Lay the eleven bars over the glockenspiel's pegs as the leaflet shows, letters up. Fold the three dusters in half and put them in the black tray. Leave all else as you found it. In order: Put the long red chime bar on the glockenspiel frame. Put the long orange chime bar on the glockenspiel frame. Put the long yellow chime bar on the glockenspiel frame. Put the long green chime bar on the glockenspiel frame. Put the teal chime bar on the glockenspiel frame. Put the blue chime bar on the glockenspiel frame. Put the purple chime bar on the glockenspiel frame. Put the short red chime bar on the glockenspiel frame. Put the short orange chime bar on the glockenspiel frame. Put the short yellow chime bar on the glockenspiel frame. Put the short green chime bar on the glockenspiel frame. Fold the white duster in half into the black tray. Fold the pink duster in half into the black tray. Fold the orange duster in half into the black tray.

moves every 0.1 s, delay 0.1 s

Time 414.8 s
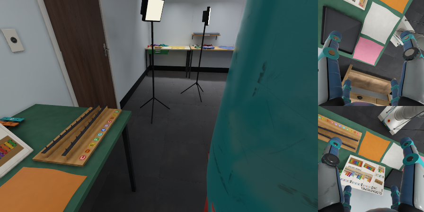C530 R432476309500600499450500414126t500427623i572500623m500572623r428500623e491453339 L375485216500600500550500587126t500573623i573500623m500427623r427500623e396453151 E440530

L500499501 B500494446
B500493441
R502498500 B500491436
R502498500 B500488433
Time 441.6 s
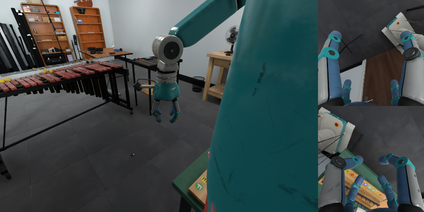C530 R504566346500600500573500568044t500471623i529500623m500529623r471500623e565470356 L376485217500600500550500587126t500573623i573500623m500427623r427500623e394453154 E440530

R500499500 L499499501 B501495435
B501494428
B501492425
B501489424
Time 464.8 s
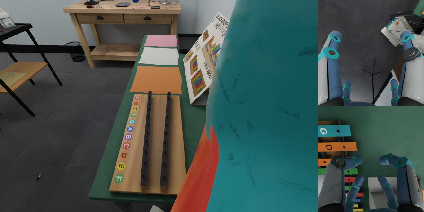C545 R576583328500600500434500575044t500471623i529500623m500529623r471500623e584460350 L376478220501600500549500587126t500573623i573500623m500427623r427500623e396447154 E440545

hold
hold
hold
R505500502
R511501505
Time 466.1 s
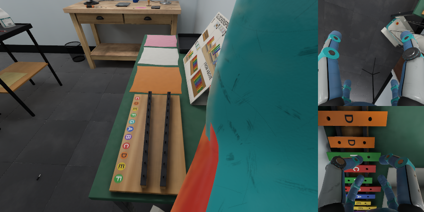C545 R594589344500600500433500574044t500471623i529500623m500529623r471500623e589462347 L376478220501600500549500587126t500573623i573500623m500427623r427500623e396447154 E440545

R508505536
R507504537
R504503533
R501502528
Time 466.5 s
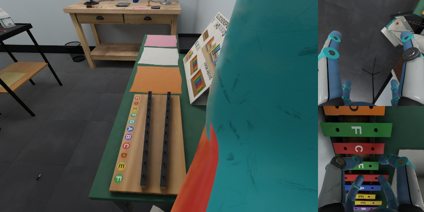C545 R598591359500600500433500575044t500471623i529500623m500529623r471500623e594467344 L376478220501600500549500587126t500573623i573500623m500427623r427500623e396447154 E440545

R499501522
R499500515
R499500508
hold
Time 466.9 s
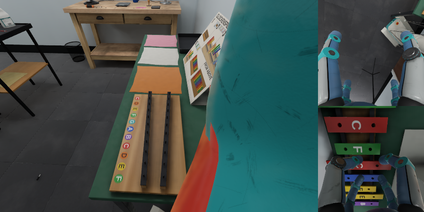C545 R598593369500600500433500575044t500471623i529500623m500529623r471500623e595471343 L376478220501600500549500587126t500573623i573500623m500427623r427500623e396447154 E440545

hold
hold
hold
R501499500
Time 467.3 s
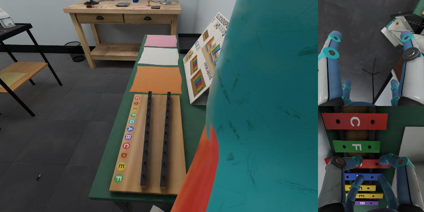C545 R598593369500600500433500575044t500471623i529500623m500529623r471500623e595471343 L376478220501600500549500587126t500573623i573500623m500427623r427500623e396447154 E440545

R502500501
R502502502
R503503502
R503504501
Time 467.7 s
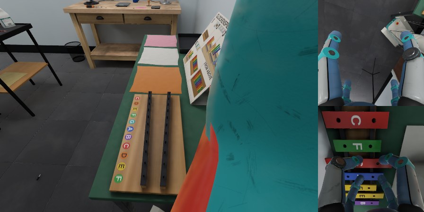C545 R599593370500600500433500575044t500471623i529500623m500529623r471500623e595472343 L376478220501600500549500587126t500573623i573500623m500427623r427500623e396447154 E440545

R503504501
R502504502
R501504502500501501500
R501504500
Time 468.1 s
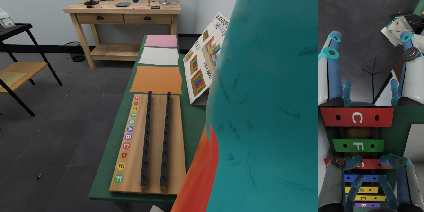C545 R600595371500600500433500575044t500471623i529500623m500529623r471500623e596475342 L376478220501600500549500587126t500573623i573500623m500427623r427500623e396447154 E440545

R502504500
R501505500
R500505500
R500504500
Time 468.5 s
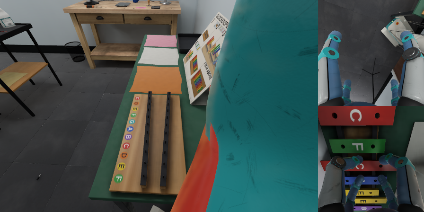C545 R600598371499600500434500575044t500471623i529500623m500529623r471500623e596478341 L376478220501600500549500587126t500573623i573500623m500427623r427500623e396447154 E440545

R500504500
R500499500r499500501
hold
R501497500
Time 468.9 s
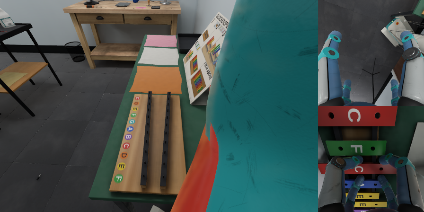C545 R600599371499600500434500575044t500471623i529500623m500529623r471500623e596479341 L376478220501600500549500587126t500573623i573500623m500427623r427500623e396447154 E440545

hold
hold
hold
hold
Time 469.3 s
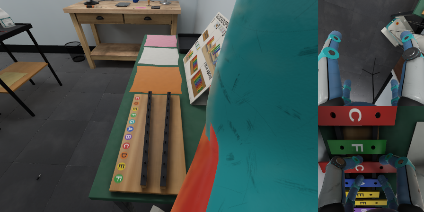C545 R600599371499600500434500575044t500471623i529500623m500529623r471500623e596479341 L376478220501600500549500587126t500573623i573500623m500427623r427500623e396447154 E440545

R500500499
R500500499500500499500
R500501499
hold
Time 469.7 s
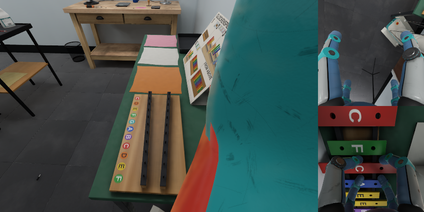C545 R600599371500600500434500575044t500471623i529500623m500529623r471500623e596479342 L376478220501600500549500587126t500573623i573500623m500427623r427500623e396447154 E440545

R501501499
R501501500
R500501500
R500501500
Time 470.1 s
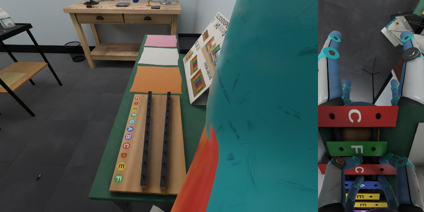C545 R600600371500600500434500575044t500471623i529500623m500529623r471500623e596480342 L376478220501600500549500587126t500573623i573500623m500427623r427500623e396447154 E440545

hold
hold
hold
Rt500505500i496500501m500496501r504500500
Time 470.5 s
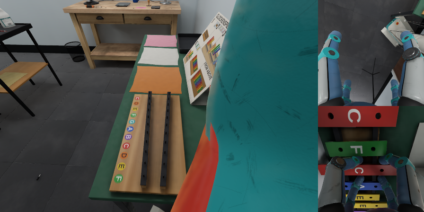C545 R600600371500600500434500575044t500471623i529500623m500529623r471500623e596480342 L376478220501600500549500587126t500573623i573500623m500427623r427500623e396447154 E440545

R500499501
Rt500501500i499500500m500499500r502500500
Rt500506497i491500496m500491496r511500496
Rt500509496i486500494m500486494r515500494
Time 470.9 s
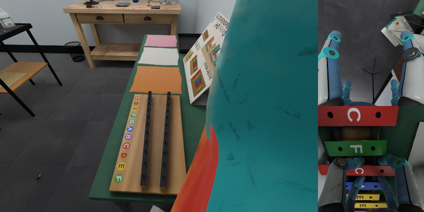C545 R600600371500600500434500575038t500474623i526500624m500526624r474500623e596480342 L376478220501600500549500587126t500573623i573500623m500427623r427500623e396447154 E440545

Rt500509497i489500496m500488496r512500496
Rt500510497i486500495m500487495r514500495
Rt500511496i485500494m500485494r516500494
hold
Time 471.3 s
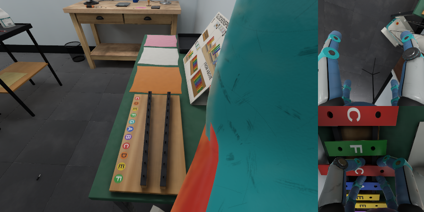C545 R600600371500600500434500575033t500476622i523500622m500523622r477500622e596480342 L376478220501600500549500587126t500573623i573500623m500427623r427500623e396447154 E440545

R501498500t500509496i488500495m500488495r513500494
R501497500t500507498i491500497m500491497r510500496
R500493499500499501500t500506498i492500498m500492498r509500497
R499488498t500505498i493500498m500493498r508500497
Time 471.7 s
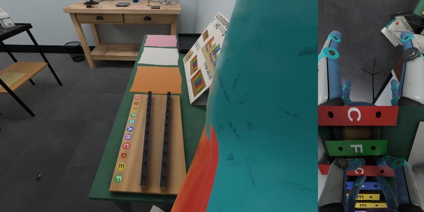C545 R600600371500600500434500575033t500477622i523500622m500523622r478500622e596480342 L376478220501600500549500587126t500573623i573500623m500427623r427500623e396447154 E440545

R497482494t500505498i494500498m500494498r507500497
R495479489t500503499i496500499m500496499r505500498
R493481478r504500498
R492484468t500503499i497500499m500497499
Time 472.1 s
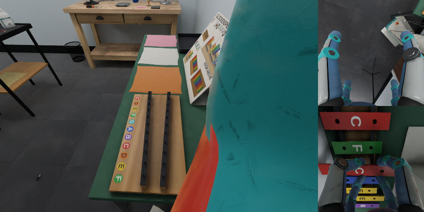C545 R598593368500600500433499574034t500476623i524500623m500524623r477500623e595469343 L376478220501600500549500587126t500573623i573500623m500427623r427500623e396447154 E440545

R492488463t500503499m500497499r504500499
R493492461t500502499i498500499m500498499r503500499
R494494461
R493494462
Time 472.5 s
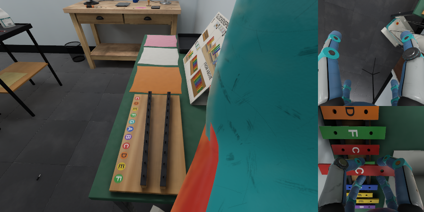C545 R594589351499600500433500574035t500476623i524500623m500524623r476500623e590462346 L376478220501600500549500587126t500573623i573500623m500427623r427500623e396447154 E440545

R489494463t500504498i495500498m500495498r506500498
R485493465t500506498i492500497m500492497r509500497
R479492470t500507498i490500497m500490497r511500496
R473491474t500509497i489500496m500489496r512500495
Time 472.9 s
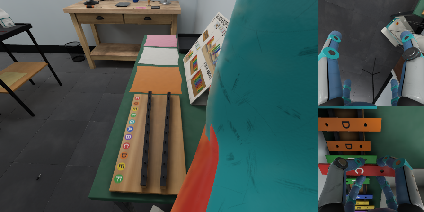C545 R590586338499600500433499574034t500476622i524500622m500524622r477500623e587460348 L376478220501600500549500587126t500573623i573500623m500427623r427500623e396447154 E440545

R468491480
R466491485t500506497i492500497m500492497r509500496
R464490490t500504498i495500498m500495498r506500497
R463489494t500503499i497500499m501497499r504500498
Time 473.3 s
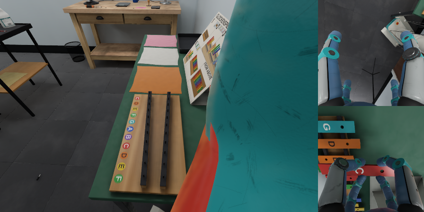C545 R576583329499600500433500574033t500477623i523500622m500523622r477500623e585460349 L376478220501600500549500587126t500573623i573500623m500427623r427500623e396447154 E440545

R462490498
R461490500t500506498i492500497m501492497r509500497
R461491501t500508497i490500496m501490496r511500496
R462491502i491500497m501491497r510500497
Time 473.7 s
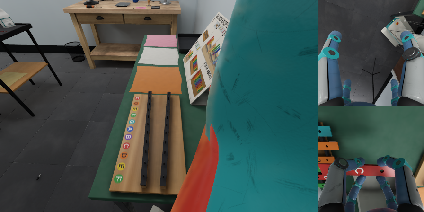C545 R560579328499600500433500574034t500476623i524500622m500524622r477500622e582459351 L376478220501600500549500587126t500573623i573500623m500427623r427500623e396447154 E440545

R462491503t500506498i492500498m501492498r509500497
R462491504i493499498m501493498r508499497
R462492506t500505498i494499498m501494498r507499497
R461493507t500504498i495499498m501496498r505499498
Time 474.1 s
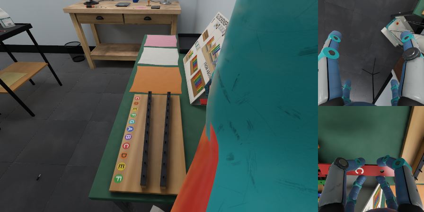C545 R543576329499600500433500574033t500476623i523500622m500523623r477500623e577462354 L376478220501600500549500587126t500573623i573500623m500427623r427500623e396447154 E440545

R462493509t500503499i497499499m501497499r504499499
R463494510t500502499i498499499m501498499r503499499
R464494513t500504499i495499499m501495499r506499498
R464494515t500505498i494499498m501494498r507499497
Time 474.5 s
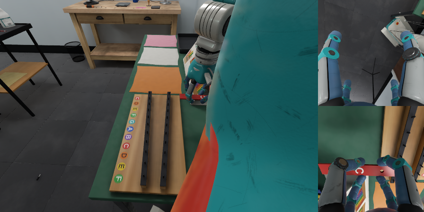C545 R526573333499600500433500574034t500476623i524500623m500524622r477500623e571466357 L376478220501600500549500587126t500573623i573500623m500427623r427500623e396447154 E440545

R465494517t500506498i493499498m501493498r508499497e479507506
R466495519t500505498i494499498m501494498e479505506
R468496522i495499498m501495498r506499498e481504505
R470496524t500504499m501496499
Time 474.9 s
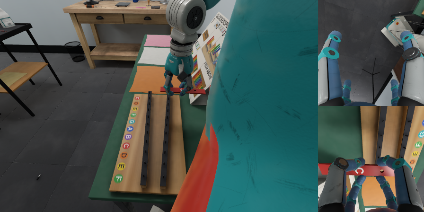C545 R511571340499600500433500574034t500476623i524500623m500523623r477500623e562469359 L376478220501600500549500587126t500573623i573500623m500427623r427500623e396447154 E440545

R474497527i496499499m501496499r505499499
R477498530t500503499i496499499m501496499
R484498529i497499499m501497499r504499499
R490498525t500502499i498499499m501498499r503499499
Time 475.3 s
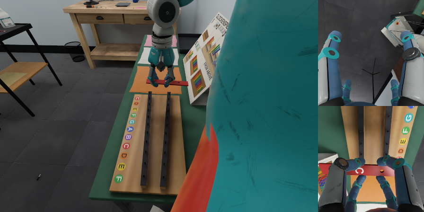C545 R498571354499600500433500574034t500476623i524500623m500524623r477500623e554472361 L376478220501600500549500587126t500573623i573500623m500427623r427500623e396447154 E440545

R494498519501501500500i499499500m501499500r502499499
R496498514t500501499m501500500r501499499
R499498507t500502499m501499500r502499499
R500498502t500503499i497499499m501497499r504499499
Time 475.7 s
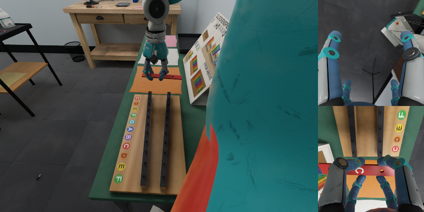C545 R495571361500600500433499574035t500476623i525500623m500524623r476500623e553472361 L376478220501600500549500587126t500573623i573500623m500427623r427500623e396447154 E440545

Rt500505498i493499497m501493497r508499497
Rt500507497i491499496m501491496r510499496
Rt500506498i492499497m501492497
R500501499t500507497i492499497m501492497r510499496
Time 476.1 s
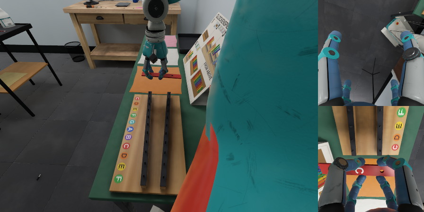C545 R495571362499600501433499574034t500476622i523500622m500523622r477500623e553472361 L376478220501600500549500587126t500573623i573500623m500427623r427500623e396447154 E440545

R500504499t500509497i489499496m501489496r512499495
R499507498i489499496m501489496r513499495
R498509498m501488496r513499495
R497512498499499500500t500508497i490499496m501490496r512499495
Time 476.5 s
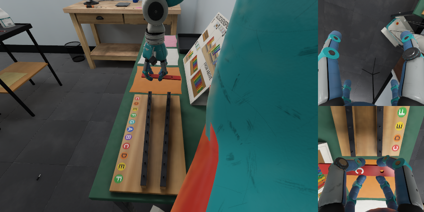C545 R494573361500600501433499574033t500477622i523500622m500523622r477500622e552474361 L376478220501600500549500587126t500573623i573500623m500427623r427500623e396447154 E440545

R498514498t500507497i492499497m501492497r510499496
R499516498t500505498i493499498m501493498r508499497
R500516499i495499498m501495498r507499497
R500513499t500504499i495499499m501495499r506499498
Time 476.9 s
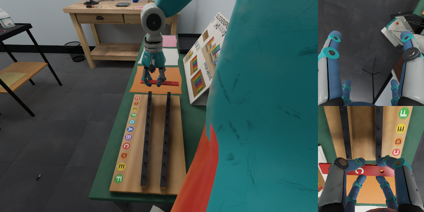C545 R493580361500600500433500574033t500477622i523500622m500523622r477500622e549479361 L376478220501600500549500587126t500573623i573500623m500427623r427500623e396447154 E440545

R500510500i495499499m501495499r506499498
R500508500m501495499r506499498
R501505500i495499498m501496498r505499498
R501502499t500503499i497499499m501497499r504499499
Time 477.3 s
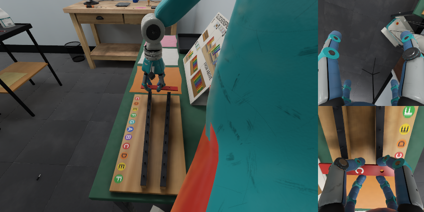C545 R493585361500600500433500574034t500476623i524500623m500524623r477500623e548483360 L376478220501600500549500587126t500573623i573500623m500427623r427500623e396447154 E440545

Rt500502499i498499499m501499499r502499499
Ri499499500m501499500
Rt500501499i500499500m501500500r501499499
Rt500503499i497499499m501497499r505499499
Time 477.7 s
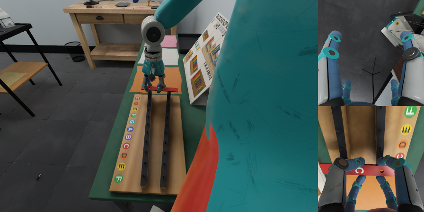C545 R493586360500600500433500574035t500476623i524500623m500524623r476500623e547483360 L376478220501600500549500587126t500573623i573500623m500427623r427500623e396447154 E440545

R500500500500500499500t500508497i489499496m501488496r512499496
R500502500t500514494i480499491m501480491r521499491
R500503500t500517492i478499489m501478489r523499488
R500504500t500515493i479499490m501480490r522499489
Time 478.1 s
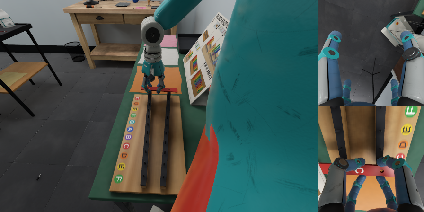C545 R493587360500600500433501574032t500477622i523500622m500522622r478500623e547484360 L376478220501600500549500587126t500573623i573500623m500427623r427500623e396447154 E440545

R500504500501500500500t500514494i481499491m501481491r520499490
R500504500t500513494i482499492m501482492r519499491
R501504499i483499492m501483492r519499491
R501503499i483499492m501483492r518499491
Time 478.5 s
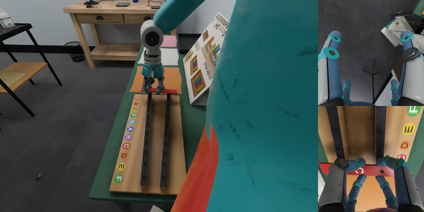C545 R493590361501600500433500574031t500477622i523500622m500522622r478500622e546486359 L376478220501600500549500587126t500573623i573500623m500427623r427500623e396447154 E440545

R501503500i483499492m501484492r518499491
R501503500i483499493m501484493r518499492
R501502499
Ri483499492m501483492r518499491
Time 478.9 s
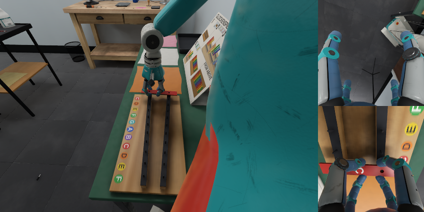C545 R493592361500600500433500574032t500477622i523500622m500522622r478500622e545487359 L376478220501600500549500587126t500573623i573500623m500427623r427500623e396447154 E440545

Ri483499492m501484492r518499491
Rt500512494i483499492m501484493r518499491
Rt500509496i487499495m501488495r514499494
Rt500503499i496500499m500496499r505500499
R500497500t500499500i501500500m500501500r499500500e498497501
Rt500498500i502500500m500502500r498500500e498497501
R501498500499500500500
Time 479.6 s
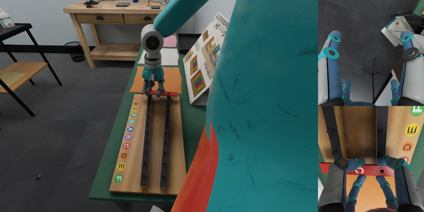C545 R493592361500600500433500574034t500476623i524500623m500523623r477500623e545487359 L376478220501600500549500587126t500573623i573500623m500427623r427500623e396447154 E440545

hold
hold
hold
R500497499t500499500i501500500m500501500r498500500
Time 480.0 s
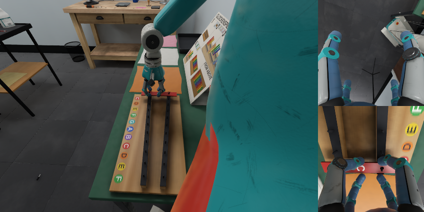C545 R493592361501600499433501574037t500475622i525500623m500525622r475500623e545487359 L376478220501600500549500587126t500573623i573500623m500427623r427500623e396447154 E440545

R500492499501500501500m500502500
R501486498t500498501i502500501m500502501
R504481494r498500501
R507479487r499500500
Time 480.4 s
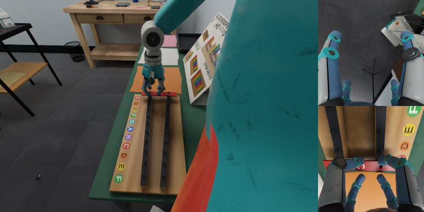C545 R493589360500600500433500574039t500474623i526500623m500526622r474500623e546485360 L376478220501600500549500587126t500573623i573500623m500427623r427500623e396447154 E440545

R513481476r499500500
R519485467500501500500
R527491466
R532495469
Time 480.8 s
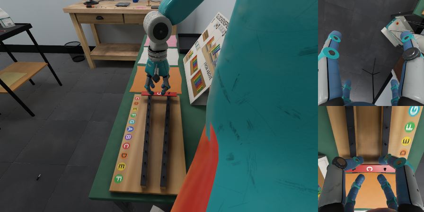C545 R498581351500600501433499574041t500472623i527500623m500527623r473500623e552479360 L376478220501600500549500587126t500573623i573500623m500427623r427500623e396447154 E440545

R536498472
R537499474
R539500477
R540500479e519490496
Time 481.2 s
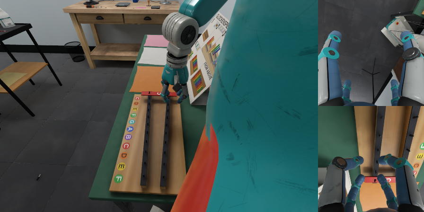C545 R512580339499600500433499574041t500472623i527500623m500527623r473500623e562476359 L376478220501600500549500587126t500573623i573500623m500427623r427500623e396447154 E440545

R541499481
R541499484
R543500486
R544500489
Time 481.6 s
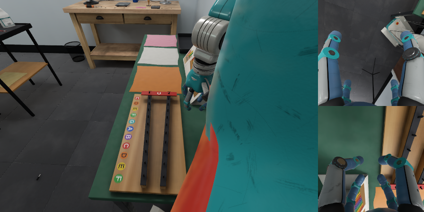C545 R530580331500600500433499575041t500472623i527500623m500527623r473500623e571471357 L376478220501600500549500587126t500573623i573500623m500427623r427500623e396447154 E440545

R544502491
R544504493
R545505494
R544506495
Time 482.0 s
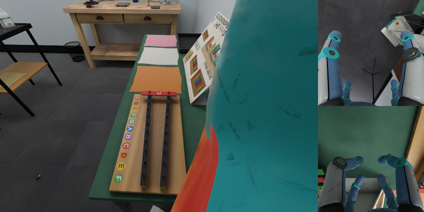C545 R551582326499600500433500575041t500472623i527500623m500527623r473500623e580465352 L376478220501600500549500587126t500573623i573500623m500427623r427500623e396447154 E440545

R544507496
R544508496
R543508496
R543509495500499500500
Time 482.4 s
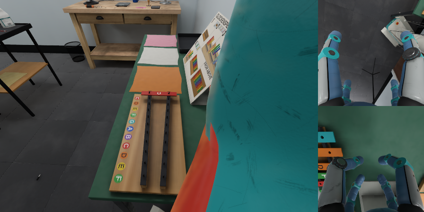C545 R568585325499600500434500575041t500472623i527500623m500527623r473500623e584465350 L376478220501600500549500587126t500573623i573500623m500427623r427500623e396447154 E440545

R542511494
R541513494
R535513495
R529511495
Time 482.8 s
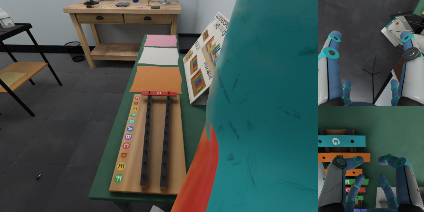C545 R586590322500600500433500574041t500472623i527500623m500527623r473500623e590468347 L376478220501600500549500587126t500573623i573500623m500427623r427500623e396447154 E440545

R521509496
R514507497
R507503499
hold
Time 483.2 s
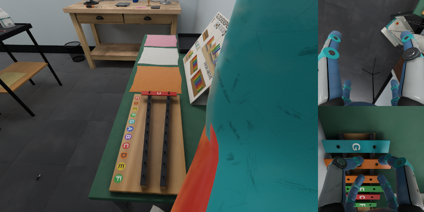C545 R596595321499600500433500574041t500472623i527500623m500527623r473500623e594472344 L376478220501600500549500587126t500573623i573500623m500427623r427500623e396447154 E440545

hold
hold
hold
hold
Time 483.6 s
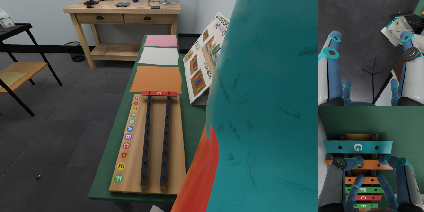C545 R597595321500600500433500574041t500472623i527500623m500527623r473500623e595472343 L376478220501600500549500587126t500573623i573500623m500427623r427500623e396447154 E440545

hold
hold
R500501500
R500503500
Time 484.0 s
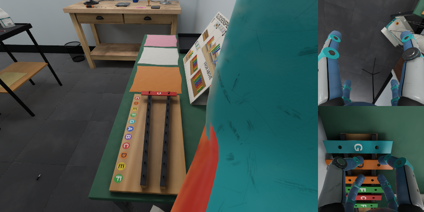C545 R597595321500600500433500574041t500472623i527500623m500527623r473500623e594472343 L376478220501600500549500587126t500573623i573500623m500427623r427500623e396447154 E440545

R500504500
R501505500
R501505500
R500505500
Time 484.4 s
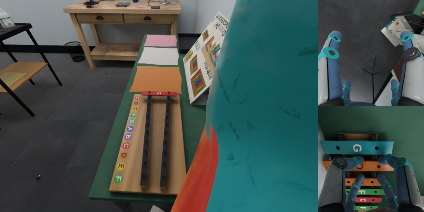C545 R597597321500600500433500574041t500472623i527500623m500527623r473500623e595474343 L376478220501600500549500587126t500573623i573500623m500427623r427500623e396447154 E440545

R500504500e496507502
R501503500e496506502
R500503500e499505500
Re501503499
